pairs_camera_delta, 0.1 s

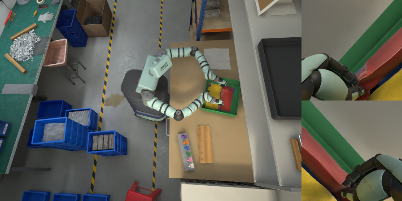R 620 37 1580, 45 41 79, 85 8 -52, 0, tips 13 33 104, 19 43 103, 4 41 106. L 673 -132 1638, 45 41 79, -85 -7 52, 0, tips 17 -33 103, 18 -44 104, 3 -38 105. Base. Camera 1592, -13 -36 -92

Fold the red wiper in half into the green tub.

R: thumb thumb_x=+0 thumb_y=+2 thumb_z=-1 index index_x=-1 index_y=+2 index_z=+1 middle middle_x=-1 middle_y=+4 middle_z=-1 | L: position x=+0 y=+0 z=+0 thumb thumb_x=-4 thumb_y=-2 thumb_z=+0 index index_x=+0 index_y=-1 index_z=+0 middle middle_x=+0 middle_y=-8 middle_z=+0 | base forward=+0 left=+0 turn_left=+0.0
